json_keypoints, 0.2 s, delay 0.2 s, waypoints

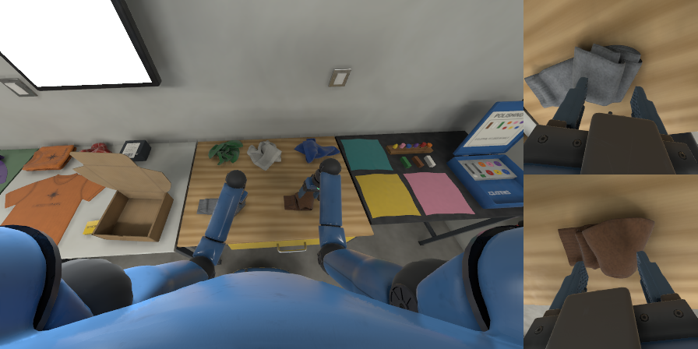R 495 -224 881, -1 17 -98, 6 -98 -17, 68. L 465 128 875, 9 15 -98, -50 -85 -17, 60. Base. Head 0 56. Camera 101 0 1642, 56 0 -83, 0 -100 0
{"right": {"points": [496.0, -245.1, 999.1, 491.9, -181.0, 888.5, 497.3, -267.8, 873.2]}, "left": {"points": [454.8, 109.6, 993.0, 445.1, 93.4, 867.8, 485.0, 161.8, 881.7]}, "base": [0.0, 0.0, 0.000], "head": [0.001, 0.977]}

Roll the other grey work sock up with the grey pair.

{"right": {"points": [496.4, -244.5, 999.3, 492.2, -180.4, 888.7, 497.6, -267.2, 873.5]}, "left": {"points": [454.2, 109.3, 993.0, 444.4, 93.8, 867.8, 484.3, 162.1, 882.0]}, "base": [0.5, -0.6, 0.000]}
